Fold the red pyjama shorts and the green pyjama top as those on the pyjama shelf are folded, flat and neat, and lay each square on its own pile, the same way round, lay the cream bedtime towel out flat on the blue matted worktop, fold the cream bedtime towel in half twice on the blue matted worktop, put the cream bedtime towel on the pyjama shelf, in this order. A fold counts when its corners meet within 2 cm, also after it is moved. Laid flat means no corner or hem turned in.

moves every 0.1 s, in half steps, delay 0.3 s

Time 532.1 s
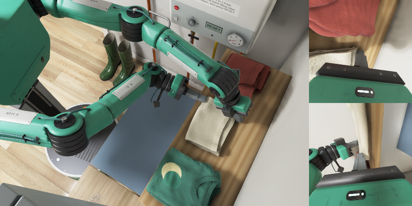C566 R535721350589517459485599508000e430676307 L565728332540588476576453454000e473684407

R507500493
R507500493
R507498493
hold
hold
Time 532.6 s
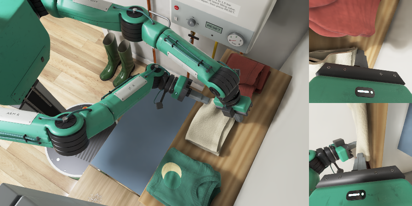C566 R538721348589517459485598508000e430677307 L565728332540588476576453454000e473684407

hold
R493498500
R492498502
R489498502
R489498502
R489498502
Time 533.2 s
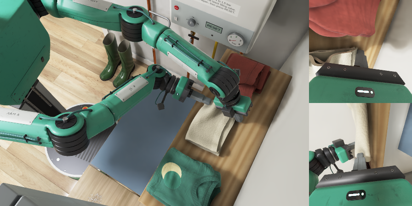C566 R539721348589517459485598508000e430678307 L565728332540588476576453454000e473684408

R491498504
R491498504
R491498504
R492498502
hold
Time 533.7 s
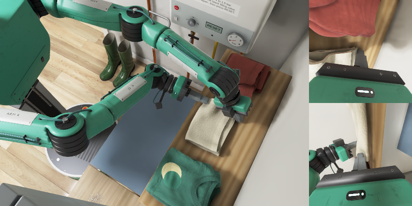C566 R537722349589517459485599508000e430678307 L565728332540588476576453454000e473684407

hold
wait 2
R496496500 L494492501
R493494500 L496486500
R489492502 L494482498
R488492504 L493480500501502503500
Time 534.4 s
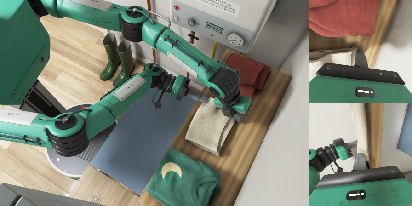C566 R536722349589517459485599508000e430678306 L565728332540588476576453454000e473684407

R487492506e501496506 L493478500
R484494506e501494506 L490476501502500501510
R479494508 L490472505502498501500
R471494508 L486468508502500504520
R466496509 L480466509503500507500
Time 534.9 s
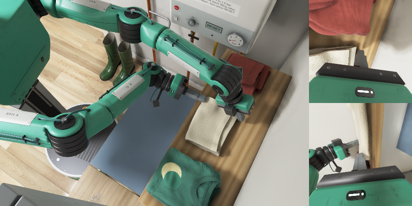C566 R534720350589517459485599508000e430676306 L566724331539589476576455454000e472681404

R464496508 L479464510504500505500
R473496504 L483476508
hold
L492498505
L493498503
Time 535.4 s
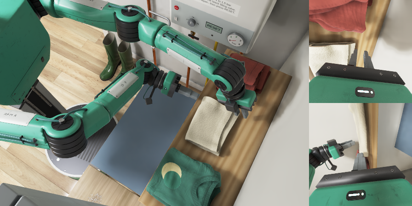C566 R527720352590517459485599508000e429674304 L564716332535591479578459453020e471676402

hold
L490498501500500500500
R495498504 L490496505 B500500499
R495498511 L490498515500498500500 B502500497
R493498522500498500500 L491500530e515504536 B504500493
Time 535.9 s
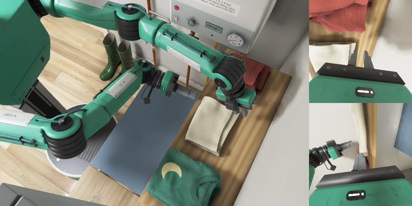C566 R527720353589517459485599508000e429674304 L564715333535591479578459453020e471676403

R493498533500496500500 L492500542500496500500e521502556 B506500489
R492498542500494500500 L493500552500494500500 B508500486
R488498549500494500500 L491500558500492500500 B509500484
R484498554500492500500e507502533 L489500566500492500500 B510499482
R484496559500492500500 L488496571499492502500 B511499480
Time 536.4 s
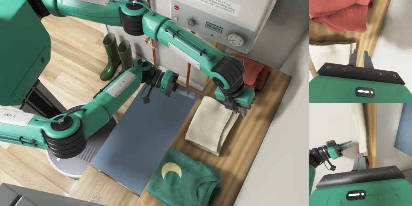C566 R526720353589517458485598508000e430675304 L563715333535591479578459453020e476676409

R484494563501492498500 L488496575502492501500 B513500478
R484498566501490498500 L488496575502492501500 B513500478
R485500564500490500500 L489500576500492500500e508502576 B512500478
R485498561500492500500 L490500575500492500500 B512500479
R483494560500492500500 L488496571500492500500 B512500480
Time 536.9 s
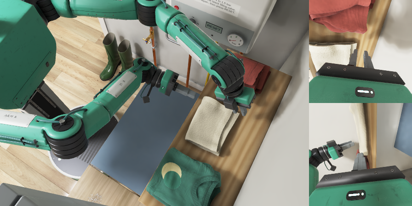C566 R526719353589517458485599508000e431675304 L563715334535591479578459453020e489679420

R484496554500492500500 L490498565499492502500 B510500482
R487498546500494500500 L490498553499494502500 B509500484
R488498537500494500500 L491498544502496501500 B507500486
R491496530e503498518 L493496533502496501500 B506500490
R495496516 L494498520 B503500494
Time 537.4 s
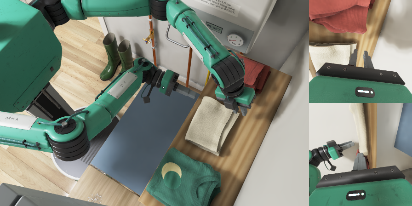C566 R526720353589517459485598508000e431676303 L563715334535591479578459453020e499680427

R495496508 L494496510
hold
hold
hold
hold
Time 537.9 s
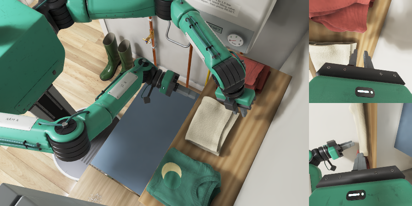C566 R527720353589518458485598508000e432675303 L563715333534592479578460453020e503681428

L485500505507502512504
L471502512514504523508
L468504513517504525500
L471508512519504526500
L476512511515504524500
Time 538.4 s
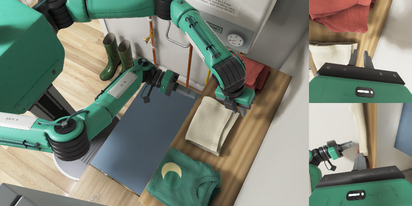C566 R526720353589518458485598508000e432675303 L562716334531593481579463452024e503680427

L480514509515502521504
L484516511513502520500
L484516506513502517500
L490510505508502510500
L493502500
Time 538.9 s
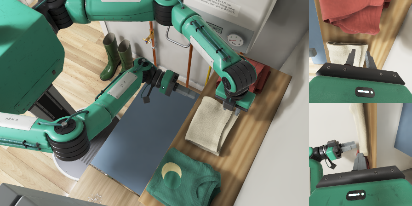C566 R526720353589518458485598508000e432675303 L556719337509599494583489445032e502680419

hold
L496496500500498500500
hold
L496498500500500500500
hold
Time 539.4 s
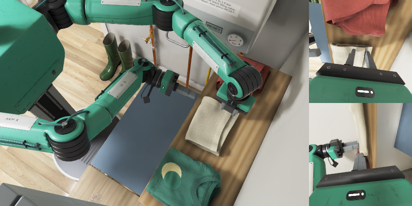C566 R526720353589518458485598508000e432675303 L555722338500600500583500444032e502680415

L497502501
L497506501500498500500
L497510501500496500500
L498510499500496500500
L498510499
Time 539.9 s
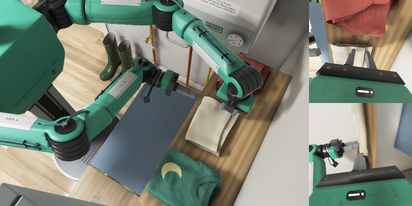C566 R526720353589518458485598508000e432675303 L555722338500600500583500444032e502680415

L496510500501498498500
hold
L496500500500498500500
hold
hold
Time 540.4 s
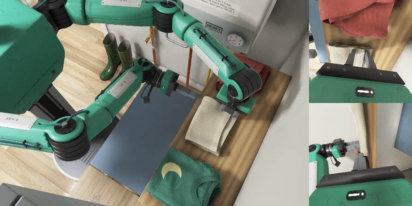C566 R526720353589518458485598508000e432675303 L555725338500600500584500446032e502682415

hold
hold
L496498500500500500496
hold
hold
hold
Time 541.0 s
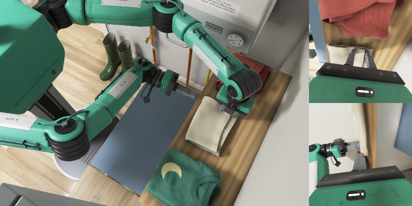C566 R526720353589518458485598508000e432675303 L555725339500600500585500447032e502682415

L497500501498500499497
hold
hold
hold
L496498500501500498496
hold
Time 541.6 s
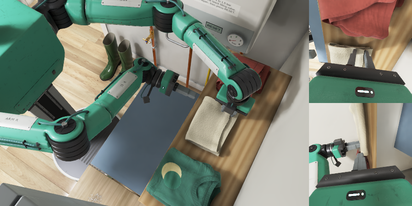C566 R526720353589518458485598508000e432675303 L555726339500600500585500447025e502682415

hold
L497500498500500500500
L497500498500500500496
hold
hold
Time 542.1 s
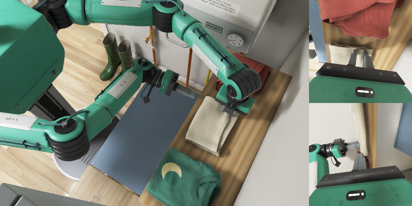C566 R526720353589518458485598508000e432675303 L555725339500600500585500447021e502682415

hold
L497498501500500500496
hold
L496500500
hold
hold
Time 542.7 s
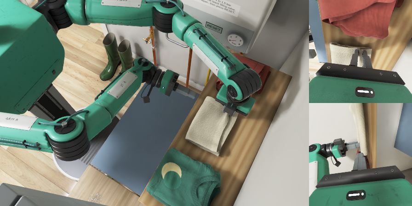C566 R526720353589518458485598508000e432675303 L555725339500600500585500447014e502682415

hold
L497498501497500493500
L497498501493500488500
L496498500490500486500e503498528
L496498500491500485500
L497498501491500485500
L498500499492500486500
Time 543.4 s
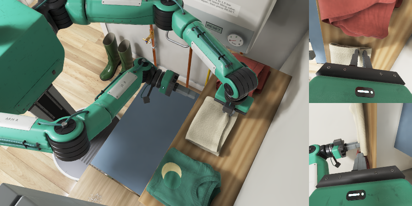C566 R526720353589518458485598508000e432675303 L555725338505600497585494447014e502683418

L497498498491500487500
L498498499491500487500
L498498499494500491500
hold
L497500498
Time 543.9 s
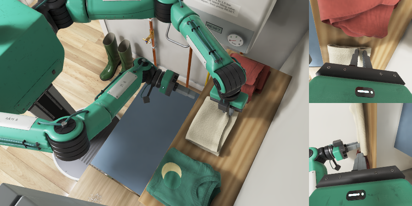C566 R526720353589518458485598508000e432675303 L555725339518598489583479448014e503683426

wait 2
L498496499500500500497
L498492499
L499490497
L499490497
L497488498
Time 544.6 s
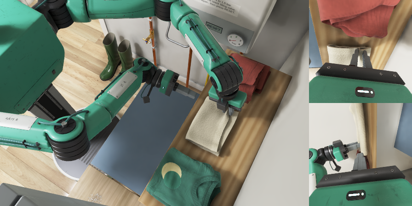C566 R526720353589518458485598508000e432675303 L555724339520597487582476449012e503683428

L497488498
hold
hold
hold
hold
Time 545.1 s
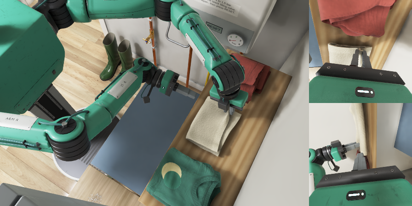C566 R526720353589518458485598508000e432675303 L556722338520597487582476449012e503682427

hold
L498498499
L499498497
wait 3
L496496500501500498497
hold
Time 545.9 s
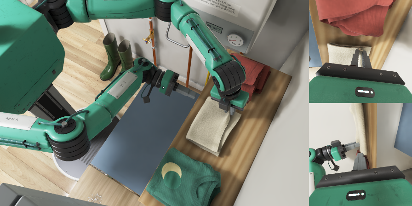C566 R526720353589518458485598508000e432675303 L556723338520597487582476449012e503682427

hold
L496498500
L496498500498500499497
hold
hold
hold
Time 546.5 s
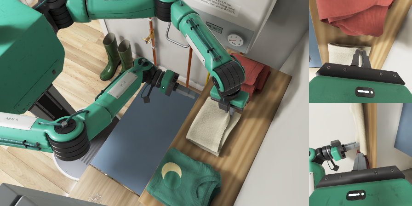C566 R526720353589518458485598508000e432675303 L556722338521597488582476448009e503682427

L497494501
L498490499498500496500
L498486499496500495500
L498488499497500493500
L499490497497500493500
L500490496496500495500
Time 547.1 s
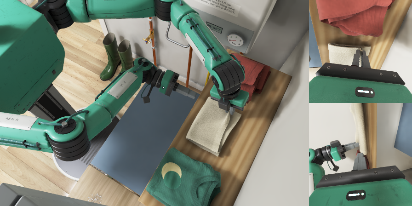C566 R526720353589518458485598508000e432675303 L556722338522597486582474449007e503682428

L500492496496500495500
L502494497497500493500
L505494496497500493500
L506494494496500495500
L507494493496500495500
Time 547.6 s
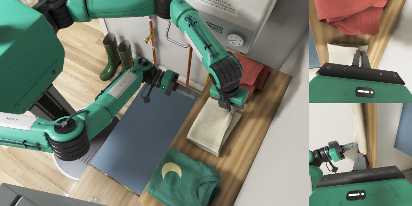C566 R526720353589518458485598508000e432675303 L557719337527595483581468450007e503682430

L507496493498500496500
L503496495499500497500
L498498499499500497500
hold
hold
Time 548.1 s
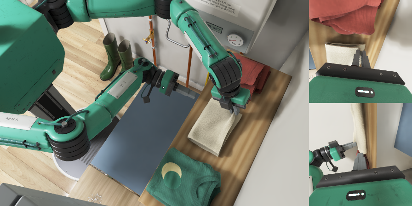C566 R526720353589518458485598508000e432675303 L560719336531593480579463451007e503682430

L496504500506500509500
L496510500511500516500
L495512497511500519500
R497498498 L494512498511500519500
L493512500511500519500
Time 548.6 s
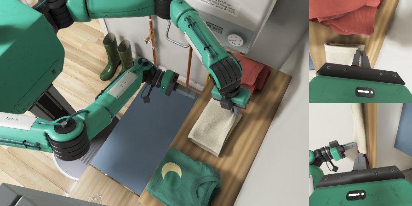C566 R526720353589517458485598508000e432675303 L560719336530594482579465450007e503682429

L492512502511500516500
L492510505512500515500
L491506504510500514500
L491504504506500509500
L489502502504500505500
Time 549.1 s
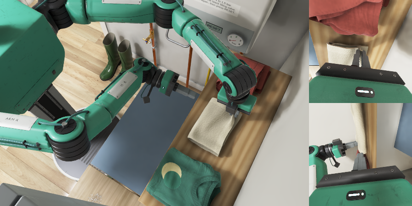C566 R526720353589518458485598508000e432675303 L560723336513599492584485447007e502682418

L491502504502500504500
L491500504
L491500504501500503500
L491500504502498504500
hold
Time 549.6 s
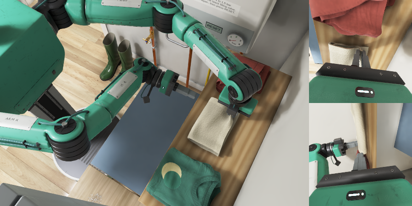C566 R526720353589518458485598508000e432675303 L558725337505600497584495447007e502682414

hold
hold
hold
Re502512501 L499498497500502500504
R497500501e499518494 L502498494500502500512
R499502497e499518494 L502498494
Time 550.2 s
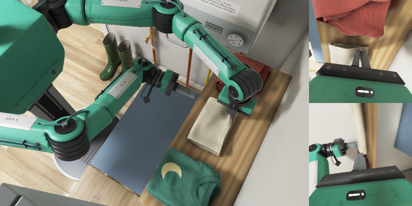C566 R526720353589518458485598508000e432675303 L557725337503600498585497447007e502682414

R499502497 L503498495501500498507
R499502497
R498504499e501524498 L499496497500500500503
R498506499 L498492499
R501506498 L496490500502500501503
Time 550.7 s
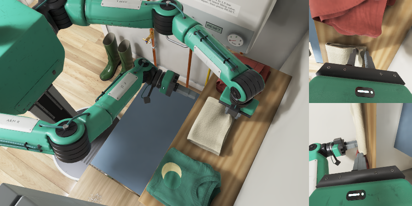C566 R527720353589518458485598508000e432678302 L559725336503600499584497446026e502682411

R502506497 L496484500502500501500
R502506497 L496480500501500503504
R502508497 L496480500
R502508497 L494482501502500504514
R502506497 L494486501506500506500
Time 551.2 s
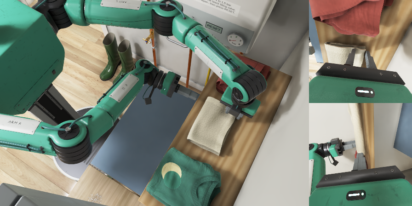C566 R528722353589518458485598508000e432681302 L559724336502600499585498447032e501681410

R502504497 L493490500506498509514
R502504497 L490492501507500512500
R502504497e501520503 L488490504507500512514
R505502496e498518499 L486490508507500512500
R505502496e498514499 L483492508507500512514
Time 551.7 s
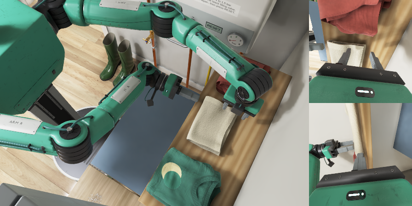C566 R529725352589518458485598509000e432683302 L559720336496600502585504447064e501678406

R503502495 L480494509507500512500
R502502497 L480496509508500510500
R500498496 L487496506506500506500
hold
hold
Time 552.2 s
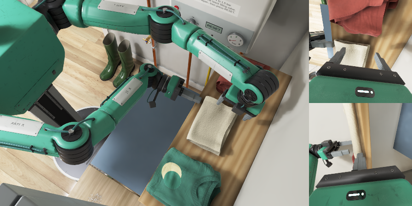C566 R532726351589518458485598509000e432686302 L556719338485599509583517447092e499677399

hold
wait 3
L493500500
hold
L494498501
hold
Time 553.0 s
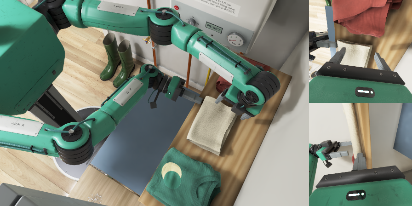C566 R532726351589518458485598509000e432686302 L555719338482598511583521448092e499677398

L494498501
L493506503
L492514505
L492516505e498504499
L492514502
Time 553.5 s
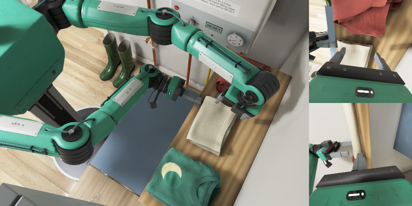C566 R532726350589518458485598509000e432686302 L555720339482598511583521448092e499678399

L492512502
L492512502
L492508502
L492506502
L491502504
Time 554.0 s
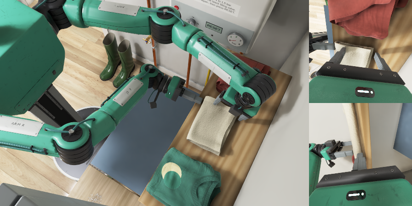C566 R532726351589518458485598509000e432686302 L554724339482598511583521448092e499679401

L491498504
L491498504
L491498504
L490498505
L488498504
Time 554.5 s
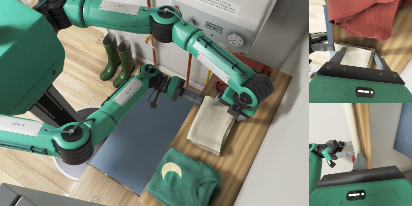C566 R532726351589518458485598509000e432686302 L553725340482598511583521448092e500680403

L488498504
L489498502
L489498502
L488498504
hold
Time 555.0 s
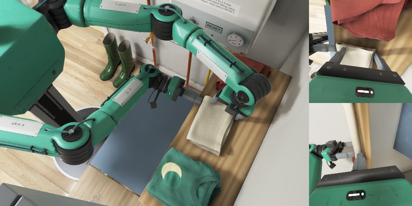C566 R532726351589518458485598509000e432686302 L552725341483598511583521448092e501681406

hold
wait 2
L496496500
hold
L496496500
hold
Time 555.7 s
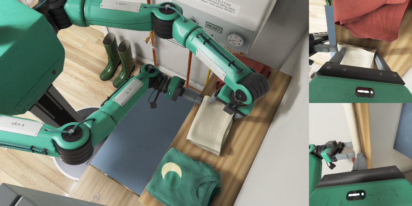C566 R532726350589518458485598509000e432686302 L551725341482598511583521448092e501681407

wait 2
L494498501500500500503
L494496501498500499504
L494496501
L492498502499500497500
L492498502
L493498503499500497505
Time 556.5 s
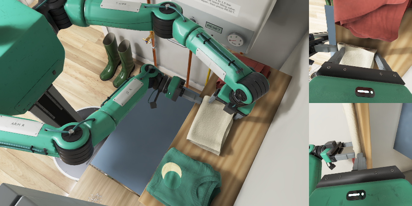C566 R532726350589518458485598509000e432686302 L551725342483598510583520448096e501681408

hold
L493496500
hold
hold
hold
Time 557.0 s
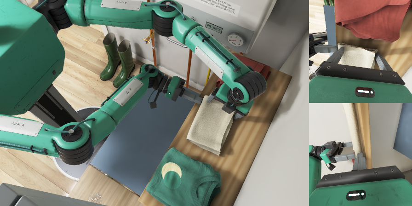C566 R532726351589518458485598509000e432686302 L550725342484598510583518448101e501682410

L498496499502500504492
L499494497505500508490
L500494496505500508494
L500494496505500508490
L502496497504500505490
L502498497502500501490
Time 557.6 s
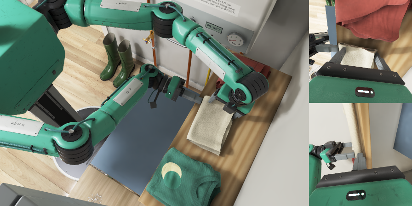C566 R532726351589518458485598508000e432686302 L550725342482598511583522448091e501681407

L502500497500500500492
L503500495500500500489
L502502497
L499502497
L497504498499500497500
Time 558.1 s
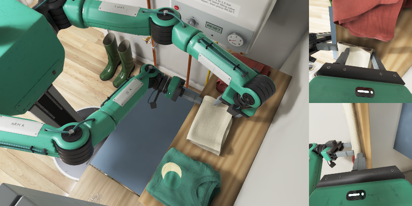C566 R532726351589518458485598508000e432686302 L553725340477596514581526448060e499680399

L496504500497500493500
L494506501495500492500
L493508503497500493500
L494504501498500496500
hold
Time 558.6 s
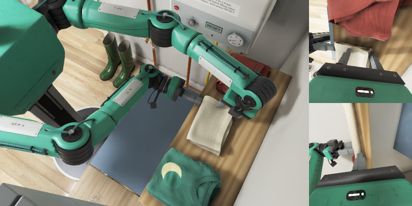C566 R532726350589518458485598509000e432686302 L554726340479597513582524448060e499680399

hold
hold
L494500501500500500503
L492500502498500499504
hold
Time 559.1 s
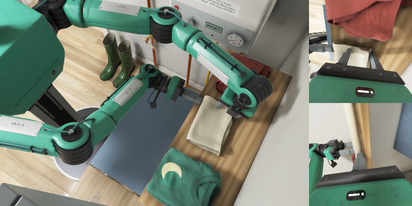C566 R532726351589518458485598509000e432686302 L553727340483598511583521448060e500681403

L493502503499500497503
L492502502499500497500
hold
L493502503498500499500
L492500502
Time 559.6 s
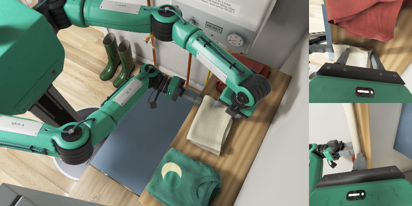C566 R532726351589518458485598509000e432686302 L553727340485598510583518448067e500682405

hold
L494500501500500500503
L494500501500500500503
hold
L496502500500500500497
